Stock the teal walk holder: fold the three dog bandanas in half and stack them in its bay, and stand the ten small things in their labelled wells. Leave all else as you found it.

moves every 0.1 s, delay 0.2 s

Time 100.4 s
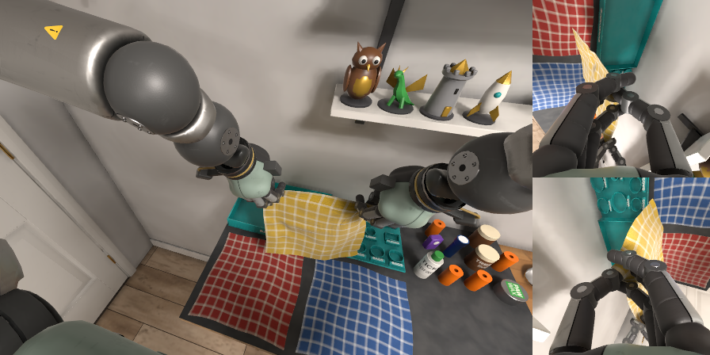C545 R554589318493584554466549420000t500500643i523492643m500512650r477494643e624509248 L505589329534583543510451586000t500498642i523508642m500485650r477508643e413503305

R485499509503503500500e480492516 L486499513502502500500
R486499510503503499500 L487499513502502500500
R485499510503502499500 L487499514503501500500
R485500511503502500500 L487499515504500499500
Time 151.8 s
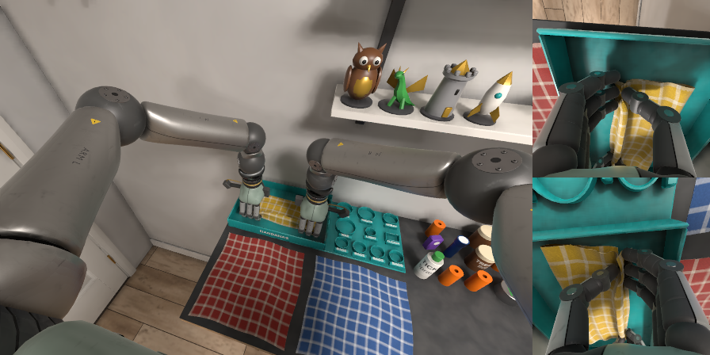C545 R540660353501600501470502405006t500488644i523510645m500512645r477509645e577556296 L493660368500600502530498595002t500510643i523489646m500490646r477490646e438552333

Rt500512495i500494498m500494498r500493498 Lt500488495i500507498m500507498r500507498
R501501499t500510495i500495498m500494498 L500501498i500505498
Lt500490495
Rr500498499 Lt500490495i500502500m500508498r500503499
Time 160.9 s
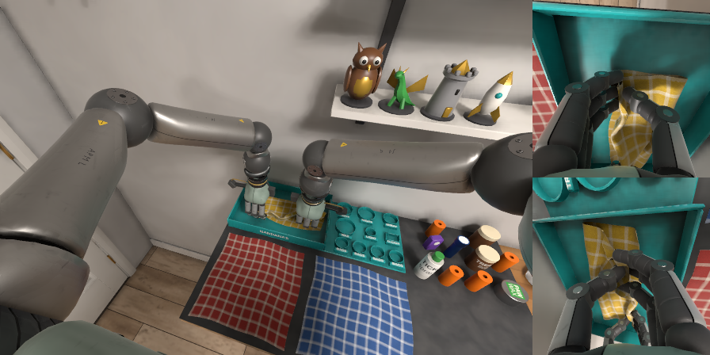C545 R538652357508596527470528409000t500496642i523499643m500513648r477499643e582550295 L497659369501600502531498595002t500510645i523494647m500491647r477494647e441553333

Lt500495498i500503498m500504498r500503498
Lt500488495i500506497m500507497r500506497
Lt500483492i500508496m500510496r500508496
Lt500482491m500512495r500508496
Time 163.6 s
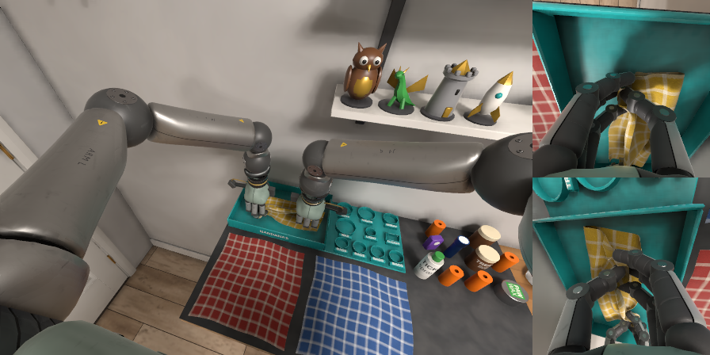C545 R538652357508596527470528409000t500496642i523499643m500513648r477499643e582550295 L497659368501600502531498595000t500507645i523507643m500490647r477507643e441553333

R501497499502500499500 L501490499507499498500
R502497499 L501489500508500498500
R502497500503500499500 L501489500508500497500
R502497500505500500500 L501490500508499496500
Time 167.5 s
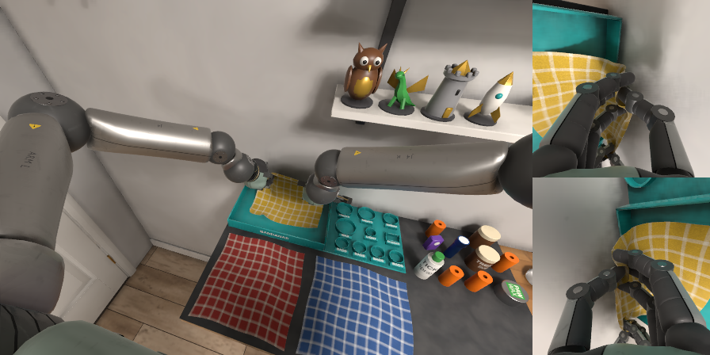C545 R544640376514573567471568432000t500496642i523499643m500513648r477499643e587547293 L502640390528573563516432572000t500504644i523507643m500488648r477507643e417552327

R503502507502500500500m500487495 L503500508502500500500
R503501505 L503500505
R502500503 L502500503501499499500
hold
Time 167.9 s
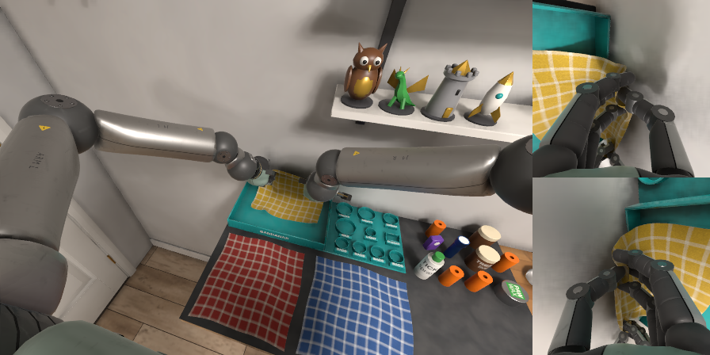C545 R546642381515571569471570434000t500496642i523499643m500513648r477499643e586549293 L504640396528571565516430570000t500504644i523507643m500488648r477507643e419553328

R501499499
L500499499
hold
hold
hold
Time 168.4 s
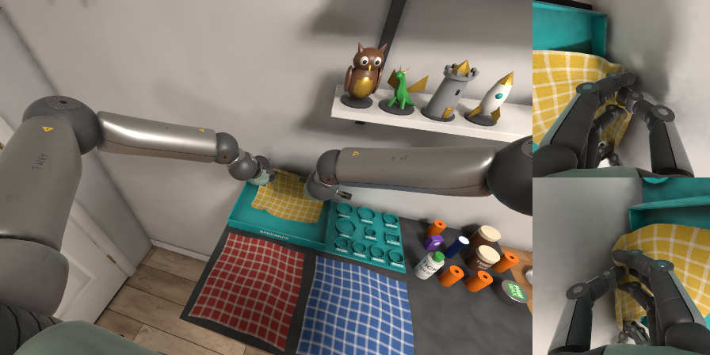C545 R546642382515571569471570435000t500496642i523499643m500513648r477499643e586549293 L505641397529570565514429569000t500504644i523507643m500488648r477507643e420554328

R500496497 L500496497
R499493495 L499492494
R498488492 L498488492
R497485489 L497485490
R496482487 L496482487
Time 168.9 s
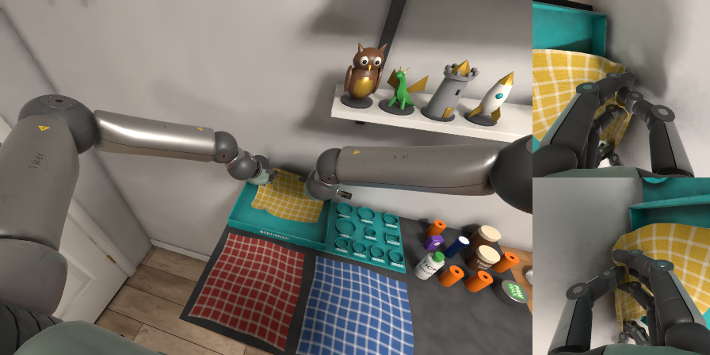C545 R546640381515571569471570435000t500496642i523499643m500513648r477499643e586548293 L504639395529570565514429569000t500504644i523507643m500488648r477507643e419553327

R495481486 L495480486
R495480486 L495480485e493489496
R495481485 L495481485e494488496
R495481485 L495482485499501501500
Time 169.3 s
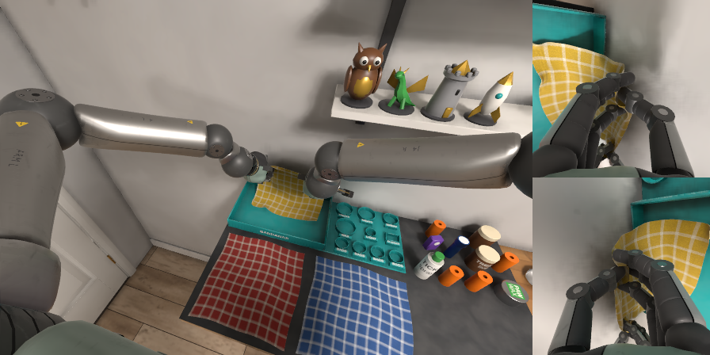C545 R544633376515571569471570435000t500496642i523499643m500513648r477499643e588543292 L502631391529570566514429569000t500504644i523507643m500488648r477507643e414550326

R495482485e498487498 L495482485
R495481485 L494482484
R495482484 L494482484
R495482483 L495482484
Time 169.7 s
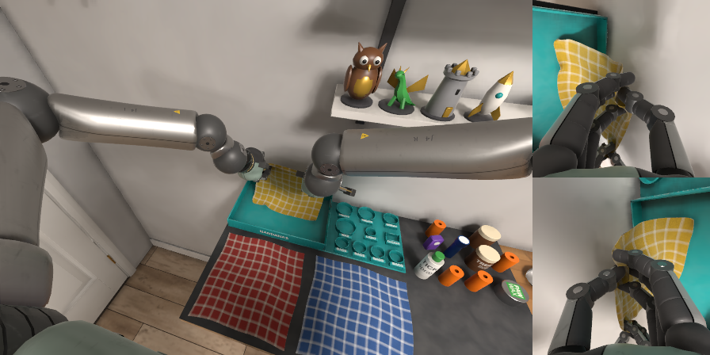C545 R541625370515570569471570435000t500496642i523499643m500513648r477499643e589537291 L500624384529571565515430570000t500504644i523507643m500488648r477507643e410545323

R494483483 L495482483
R494483483 L495482483
R494483482 L494482483499500500500
R495483482 L494483482
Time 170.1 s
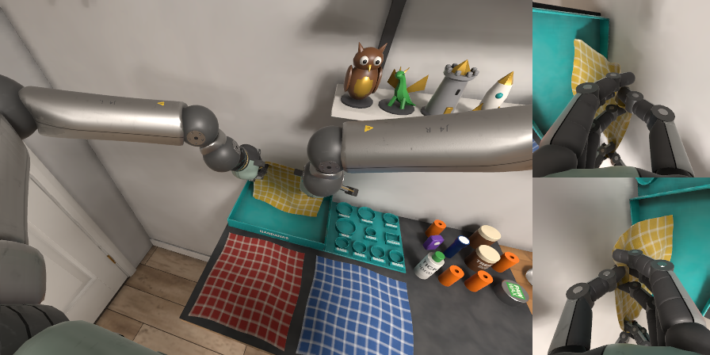C545 R539617364515571569471570435000t500496642i523499643m500513648r477499643e589532289 L497616377529571565515430570000t500504644i523507643m500488648r477507643e406542320

R495484481499500500500e497487496 L494485481499500501500
R495486481e493481495 L495487481
R494489480499500501500e491479494 L495489481
R494491479e492482494 L494490481499500500500
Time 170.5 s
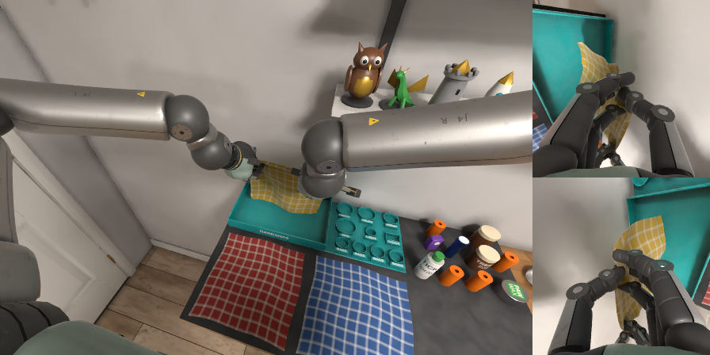C545 R536610356514571569471570434000t500496642i523499643m500513648r477499643e588526288 L494609370529571564516431570000t500504644i523507643m500488648r477507643e403538317

R494492478498500500500e492482493 L494491480498500501500
R495493480498500500500e490481493 L495493481498500501500
R496494482498500501500e493486494 L496495483498500501500
R497496486 L498497487
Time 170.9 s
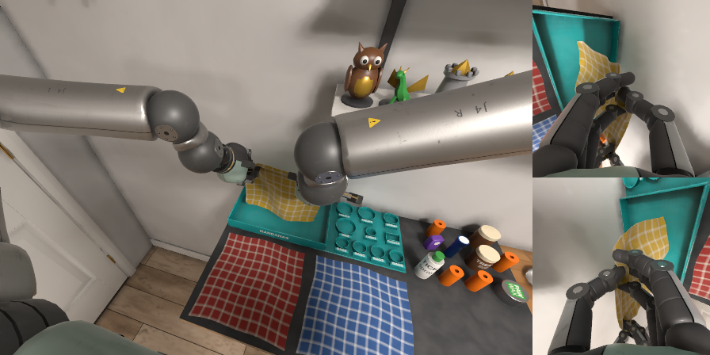C545 R533606347514572568471568433000t500496642i523499643m500513648r477499643e584517285 L491606362528573563516432572000t500504644i523507643m500488648r477507643e400536315

R498498490499500500500 L499498491
L500498495
R500499497
hold
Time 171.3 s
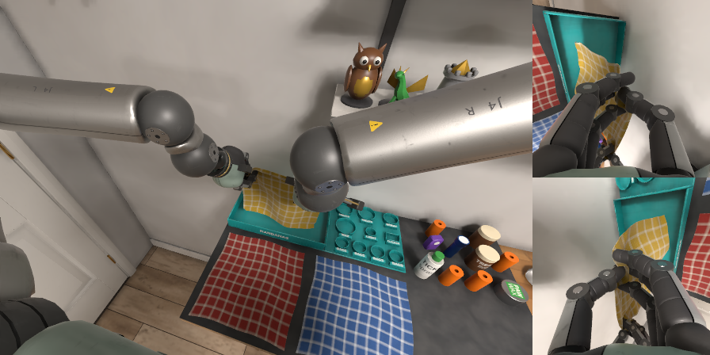C545 R531605342513574566471567432000t500496642i523499643m500513648r477499643e582513283 L490605357528574561517433573000t500504644i523507643m500488648r477507643e399534314

hold
hold
hold
R501499499
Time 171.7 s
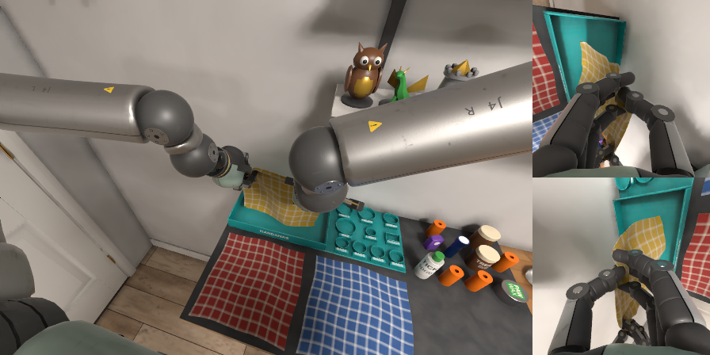C545 R531605342513574566471567432000t500496642i523499643m500513648r477499643e582513283 L490605357528574561517433573000t500504644i523507643m500488648r477507643e399534314

hold
hold
hold
hold
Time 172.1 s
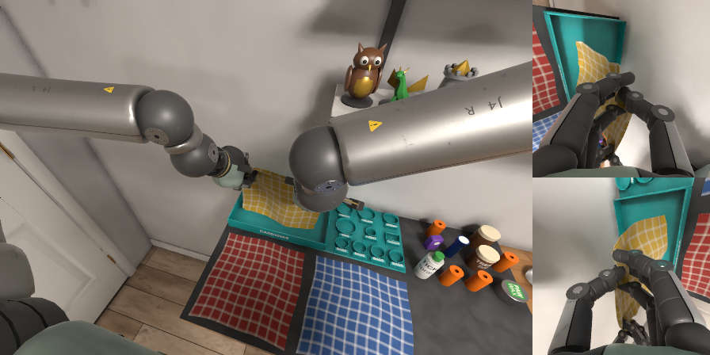C545 R531605342513574566471567431000t500496642i523499643m500513648r477499643e582513283 L490605357528574561517433573000t500504644i523507643m500488648r477507643e399534314

hold
hold
hold
hold
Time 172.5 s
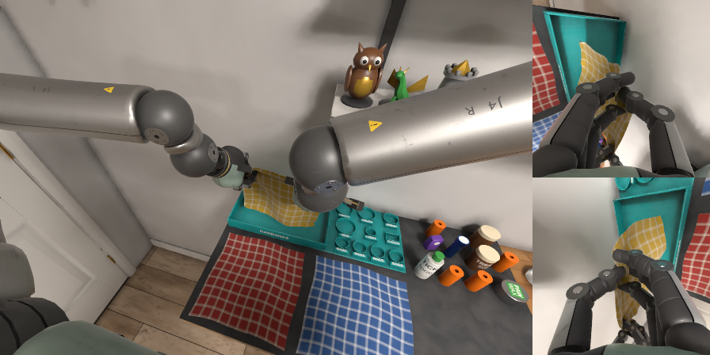C545 R531605342513574566471567431000t500496642i523499643m500513648r477499643e582513283 L490605357528574561517433573000t500504644i523507643m500488648r477507643e399534314

hold
hold
hold
R500500497e498498499 L500502498
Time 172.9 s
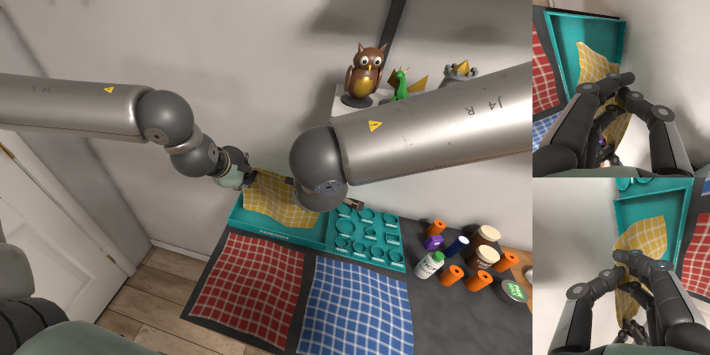C545 R531605342513574566471567431000t500496642i523499643m500513648r477499643e582513283 L490605357528574561517433573000t500504644i523507643m500488648r477507643e399534314

R500501495e495495498 L500505497
R499502494e493494498 L500507497
R498504494e493495499 L500510497
R499506494e495499501 L500513497
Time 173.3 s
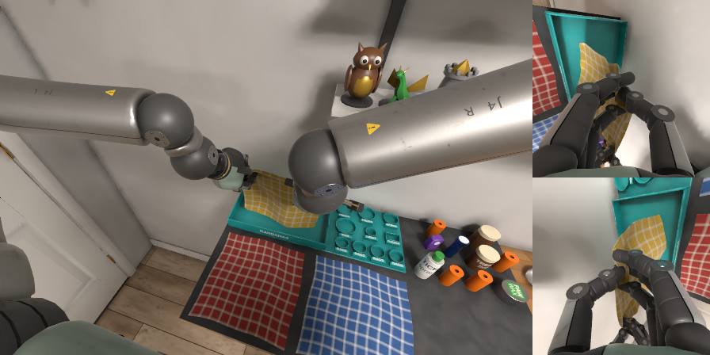C545 R531606341513574566471567432000t500496642i523499643m500513648r477499643e580511282 L490606357528574561517433573000t500504644i523507643m500488648r477507643e399535314

R499507495 L501514498
R500508497 L501513499499499499500
R501509498 L501513499e501505502
R502509501 L501513501500500500500
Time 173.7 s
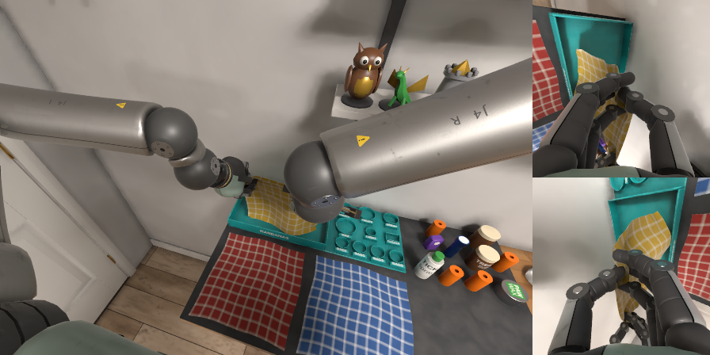C545 R530609340513574566471567432000t500496642i523499643m500513648r477499643e578510283 L490612357528574561516433573000t500504644i523507643m500488648r477507643e400538315

R503510505 L502512503
R503511508 L503512505
R504511509e508515507 L504511507
R505509510e509516507 L504510508
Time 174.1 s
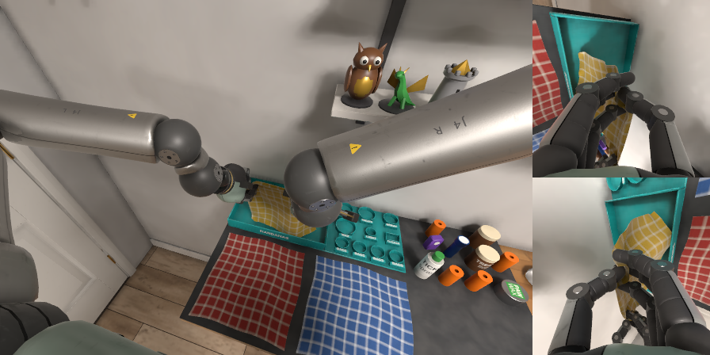C545 R531614342513574566471567431000t500496642i523499643m500513648r477499644e577514285 L490619358528574561516434573000t500504644i523507643m500488648r477507643e400540316

R505509509e506512505 L504510508
R504509509 L504509508
R503509509 L503509508
R504509509 L503508509
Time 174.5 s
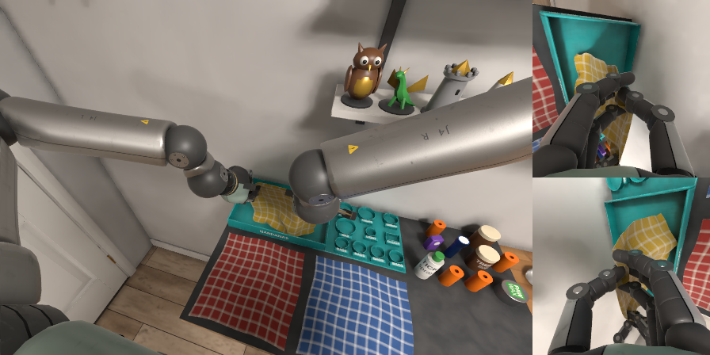C545 R533618346513574566471567431000t500496642i523499643m500513648r477499644e579519287 L492624362528574561516434573000t500504644i523507643m500488648r477507643e401543317

R505509510 L504509509
R505509510 L505509509
R505509510500500501500 L505508510
R505509509 L504508509
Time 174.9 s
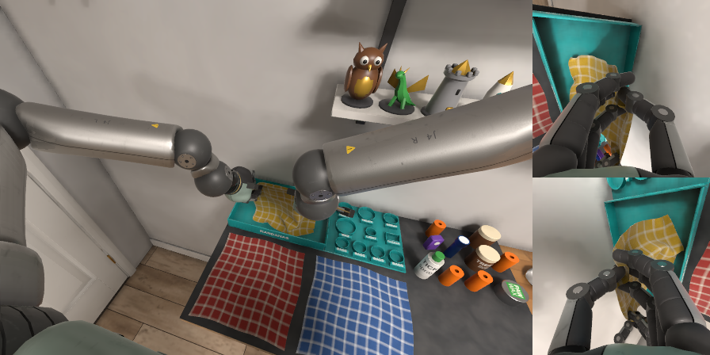C545 R534623352514574566471567432000t500496642i523499643m500513648r477499644e580523289 L493628367528574561516434573000t500504644i523507643m500488648r477507643e403546319

R505508509 L504508509
R504508510 L504508509
R504508510 L504508509
R504508510 L504508509e507502504
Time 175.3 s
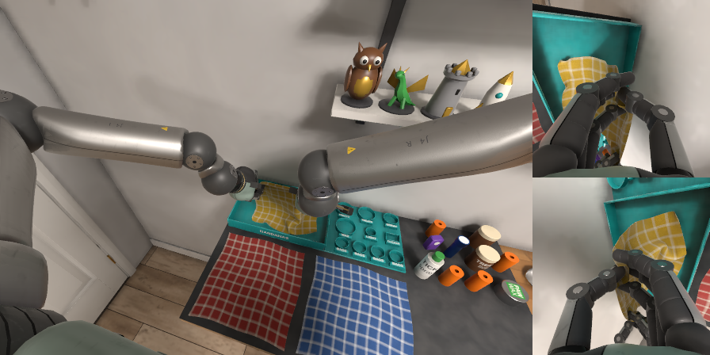C545 R536627356513574566470566431000t500496642i523499643m500513648r477499644e582527290 L495632372528574561516434573000t500504644i523507643m500488648r477507643e405548320

R504508510 L504508509
R505508510 L504507509
R505508510 L503508509
R504508510 L504507509
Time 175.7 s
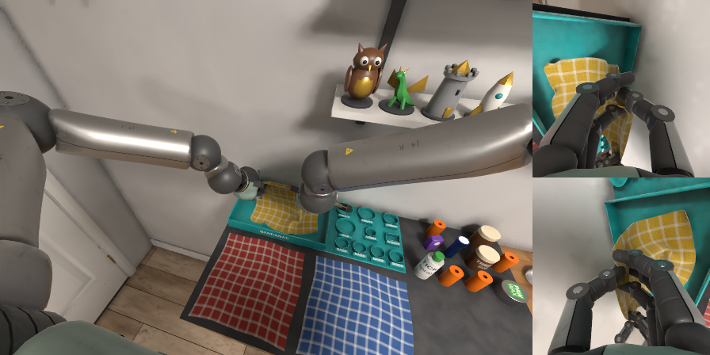C545 R537631362513574566470566431000t500496642i523499643m500513648r477499643e582531291 L496636376528574561516434573000t500504644i523507643m500488648r477507643e407550322

R504508510e496507503 L504508508
R504508510 L504508509
R504507510 L504507509
R504507509 L504506508
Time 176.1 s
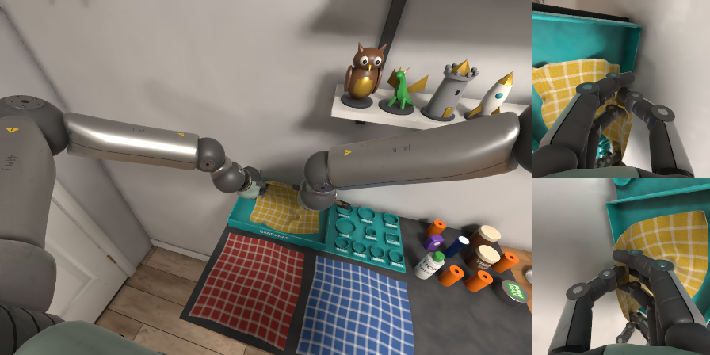C545 R539635367513574566470566431000t500496642i523499643m500513648r477499643e581534292 L498640381528574561516434573000t500504644i523507643m500488648r477507643e410552324

R504506508 L503505506
R503504505 L502504505
R502502503 L502502502
L501501500
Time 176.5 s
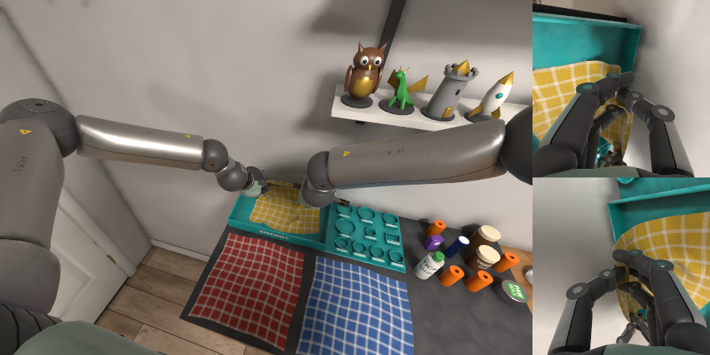C545 R541639371513574566470566431000t500496642i523499643m500513648r477499643e581537293 L499643385528574561516434573000t500504644i523507643m500488648r477507643e412554325

R501499499
hold
hold
R501499500 L501498501
R501499501 L502498503
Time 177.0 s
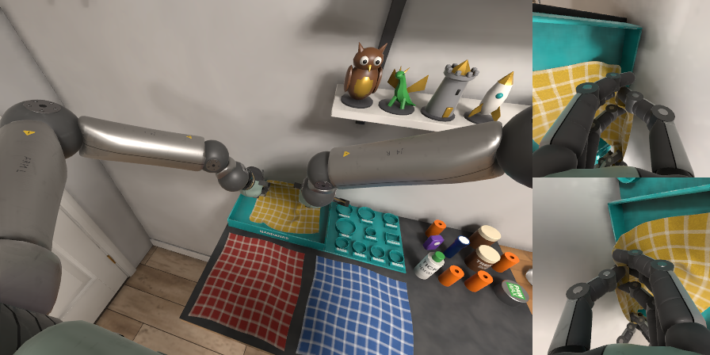C545 R541639372513574566470566431000t500496642i523499643m500513648r477499643e581538293 L499644385528574561516434573000t500504644i523507643m500488648r477507643e413554325

R501500502 L502499505501500500500
R501501502 L502499506
R501502503501500500500 L503499507
R502502504e503509501 L503498507
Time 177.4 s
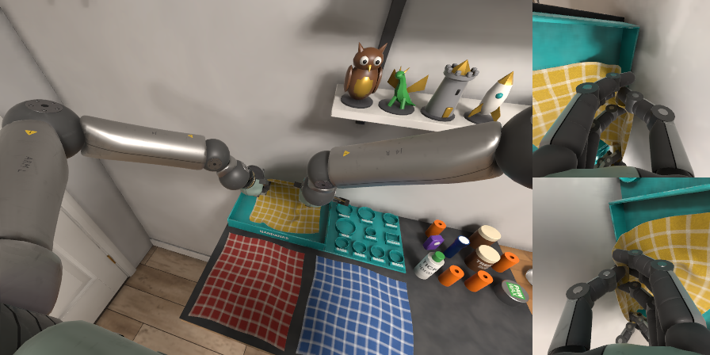C545 R541639373513574566470566431000t500496642i523499643m500513648r477499643e581538293 L499644387528574561516434573000t500504644i523507643m500488648r477507643e414555326

R503502505500499500500e506512501 L503499505
R503503505e505512501 L503499504
R503505504499500501500e502509501 L502500503499500501500
R502505504499500501500e499508502 L501501502
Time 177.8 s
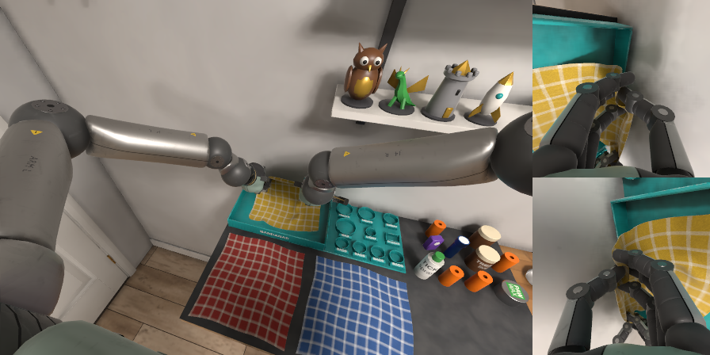C545 R542641375513574566471567431000t500496642i523499643m500513648r477499643e582541294 L500644390528574561516433573000t500504644i523507643m500488648r477507643e415555326

R502505504499500500500 L501502501499500501500
R501505503499500500500 L501502500
R501504502499500501500 L501501500499501500500
L501501499
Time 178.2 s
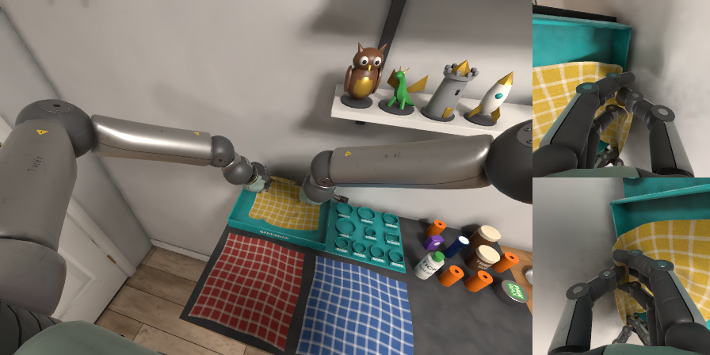C545 R542643378512575565470565430000t500496642i523499643m500513648r477498643e582544294 L501646392527575560517435574000t500504644i523507643m500488648r477507643e417555327

R502500499
hold
hold
hold
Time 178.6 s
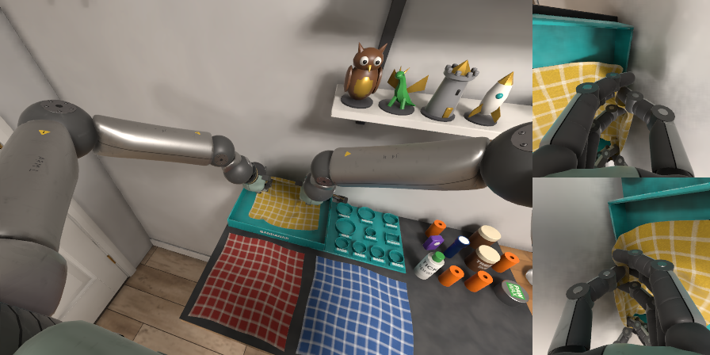C545 R543645379512576564470564430000t500496642i523499643m500513648r477498643e582545294 L501646392528576559517436575000t500504644i523507643m500488648r477507643e417555327

R500501499499500500500 L500500498499500501500
R500502498498499500500 L499501497498500501500
R500503497497499500500 L499502497497500502500
R501504497496500500500 L499504496497500502500
R500505496495500500500 L500504494496500502500
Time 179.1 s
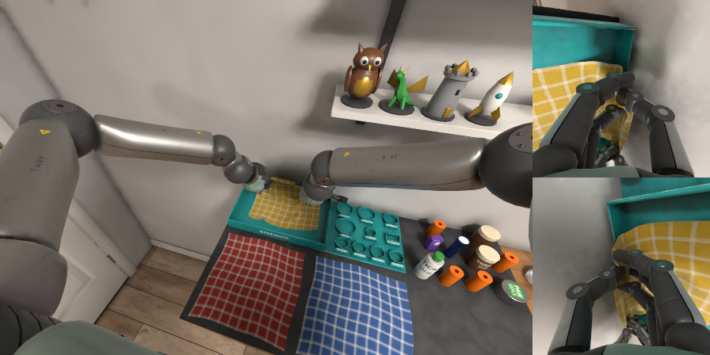C545 R543645379512576563470564429000t500496642i523499643m500513648r477498643e582546294 L501647392527577558518436575000t500504644i523507643m500488648r477507643e418555327

R500505495494500501500 L499504493495500503500
R500504494494499501500 L498503493494500503500e510494503
R499504493494499501500 L498503492494500503500e509496503
R499503492494500502500 L498502491494500503500
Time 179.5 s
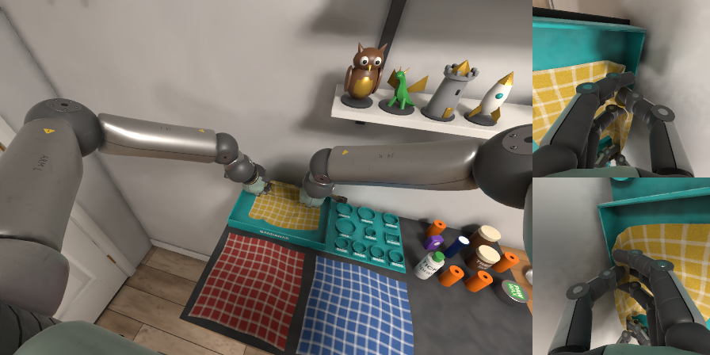C545 R542648377511581557470558424000t500496642i523499643m500513648r477498643e581547295 L500649390524581553520442579000t500504644i523507643m500488648r477507643e420555328

R499503491493500502500 L498503491494500503500
R499503491493499501500 L498502492494501503500
R498503491494499501500 L498502492494501503500
R499503492494500501500 L498502492494500503500
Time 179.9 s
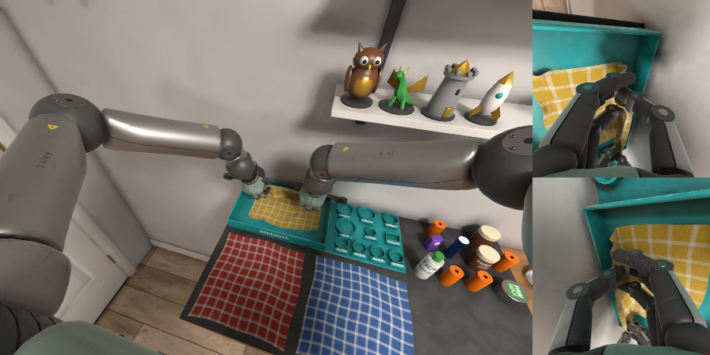C545 R542650374509587549470549418000t500496642i523499643m500513648r477498643e581547295 L499651386521587545522451584000t500504644i523507643m500488648r477507643e422553329

R499504492493500501500 L499503492494500503500
R498504492493500501500 L499503492494501503500
R499503493493500501500 L498503493494501504500
R499503493493499501500 L498503493494500504500
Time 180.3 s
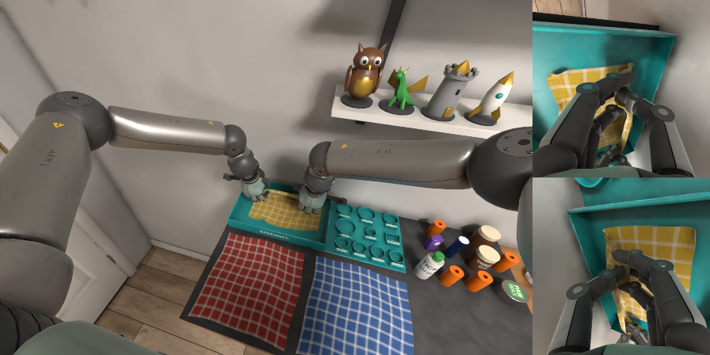C545 R541652371507591540470540414000t500497642i523499643m500513648r477498643e580548295 L498653383517591536525460588000t500504644i523507643m500488648r477507643e425553330

R499503493494499501500 L499503493494500503500
R499503493494500501500 L499503493495500503500
R499503493495500501500 L499502494495500503500
R500502495496500501500 L499501495496500502500
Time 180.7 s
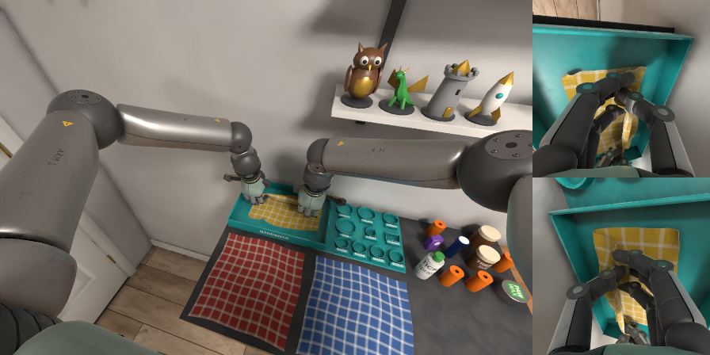C545 R540654368506595530470531410000t500497642i523499643m500513648r477498643e577550295 L497655380513595528527470591000t500504644i523507643m500488648r477507643e428553330

R500501496497500501500 L500500497498500501500
R500500497
L500499498
L500499498
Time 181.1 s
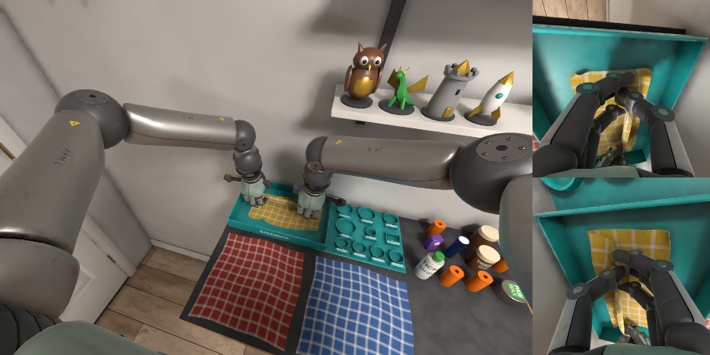C545 R539656366504597524470524408000t500497642i523499643m500513648r477498643e576551296 L496656379510597522528476593000t500504644i523507643m500488648r477507643e431553331

hold
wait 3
R502499498
hold
hold
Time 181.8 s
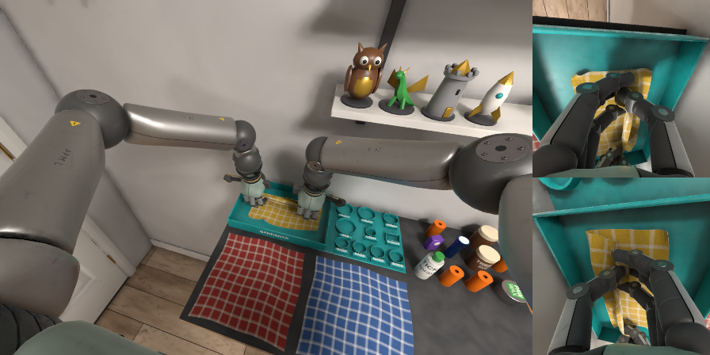C545 R539656366504597524470524408000t500497642i523499643m500513648r477498643e576551296 L496656379510597522528476593000t500504644i523507643m500488648r477507643e431553331

hold
R500499499499500500500 L500499499499500501500
R500500499498500500500 L500500499498501501500
R501501498497500500500 L501500499497501502500
R501502498496500501500 L501501499496500502500
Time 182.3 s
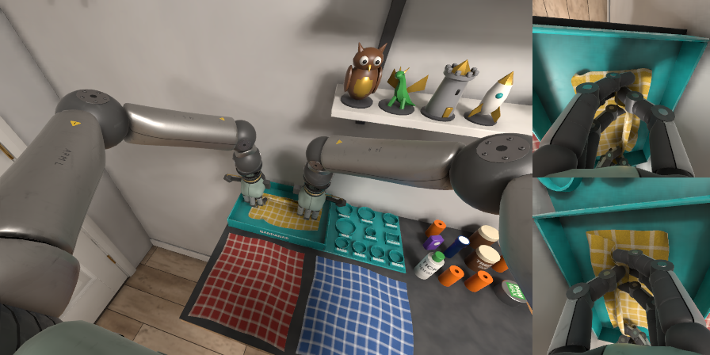C545 R539656366504597523470523408000t500497642i523499643m500513648r477498643e576551296 L496656379510597521528477593000t500504644i523507643m500488648r477507643e431553331

R501502499495500501500 L501501499495500503500
R501502499494500501500 L500502499495500503500
R501502499494500501500 L500502499495500503500
R500502498494500501500 L500502499494500503500
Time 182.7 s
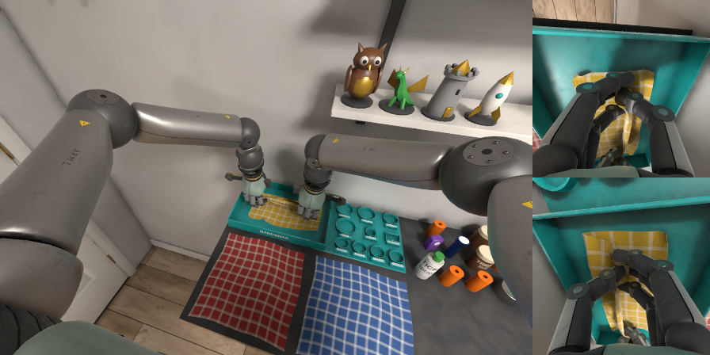C545 R540657366503598517470517406000t500497642i523499643m500513648r477498643e573553296 L496657379507599515530483594000t500504644i523507643m500488648r477507643e435553332

R500502498494500501500 L501501500495500503500
R501502498495500501500e483515502 L501500499496500503500
R501501498497500500500 L501500499497500502500
R500500498498500500500 L501500499498500501500
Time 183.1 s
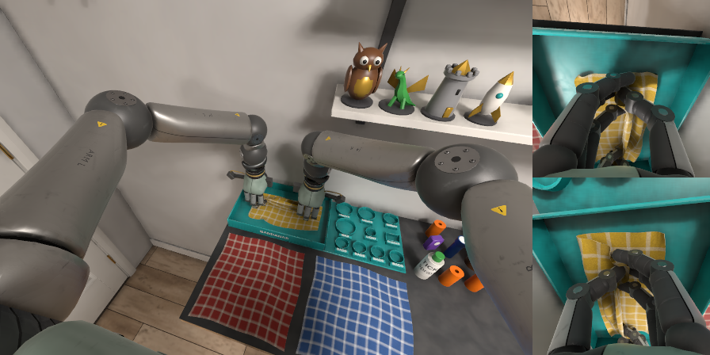C545 R539658366502600508469508405000t500497642i523499643m500513648r477498643e566556297 L496658378503600507530493595000t500504644i523507643m500488648r477507643e441554333

hold
hold
hold
hold
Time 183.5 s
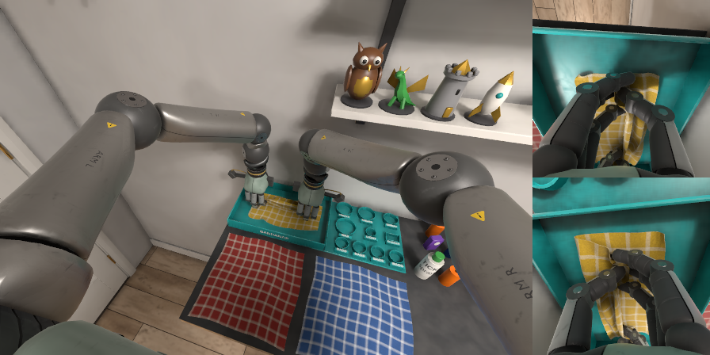C545 R539659366501600504469504405000t500497642i523499643m500513648r477498643e563559297 L496658378501600503530496595000t500504644i523507643m500488648r477507643e444554333

hold
R501500497
R501500496
hold
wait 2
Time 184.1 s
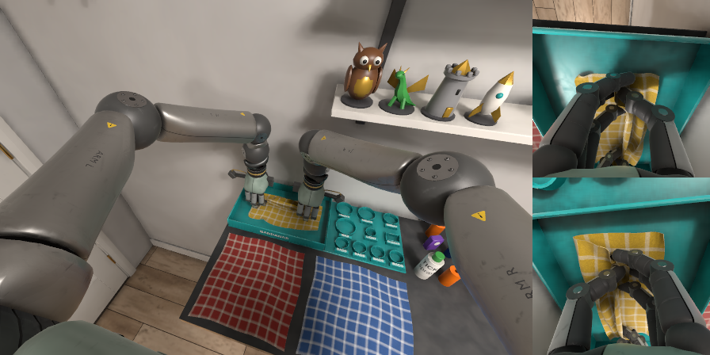C545 R539659366501600504470504405000t500497642i523499643m500513648r477498643e563559297 L496658379501600504530496595000t500504644i523507643m500488648r477507643e444554333

hold
R501500498 L500500498
R501501498
L500501499
R501501498 L500501499
L501501498
